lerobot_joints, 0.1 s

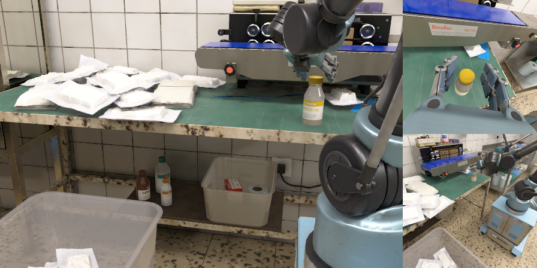R joints 60 -18 126 -51 58 -113, 332 -465 624, -31 -79 -53, -93 36 1, 65. Camera 397 677 828, 21 -92 -33, -98 -22 0
{"j1.pos": 60.3, "j2.pos": -17.8, "j3.pos": 125.8, "j4.pos": -50.6, "j5.pos": 57.7, "j6.pos": -113.3, "grip.pos": 54}

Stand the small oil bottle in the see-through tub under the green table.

{"j1.pos": 59.8, "j2.pos": -17.6, "j3.pos": 125.7, "j4.pos": -50.8, "j5.pos": 58.1, "j6.pos": -112.9, "grip.pos": 54}
